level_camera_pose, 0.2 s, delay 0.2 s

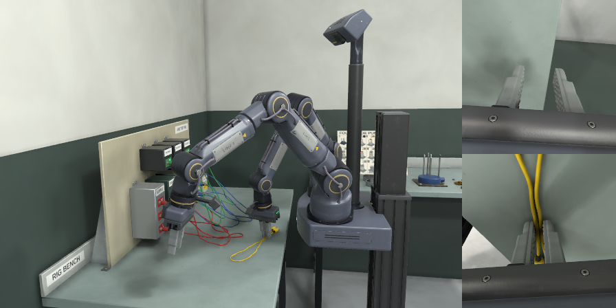R 127 561 1437, 11 98 18, -85 0 53, 10. L -159 412 980, -21 98 4, -20 0 -98, 34. Base. Camera 574, 0 16 99, 100 2 0
R532640609511598518415500553010 L460603495479598504480500402034 B500500500

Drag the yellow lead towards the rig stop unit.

R532640609511598518415500553007
